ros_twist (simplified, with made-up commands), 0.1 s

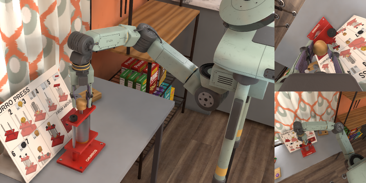R 648 318 261, 0 0 -100, 74 67 0, 41. Base. Camera -10 1414 1147, 31 -78 -55, -91 -41 7

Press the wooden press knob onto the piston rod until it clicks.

twist: {linear: {x: 0.009, y: -0.003, z: 0.010}, angular: {x: 0.00, y: 0.00, z: 0.00}}
gripper: {position: 0.032}
cmd_vel: {linear: {x: 0.000, y: 0.000}, angular: {z: 0.00}}
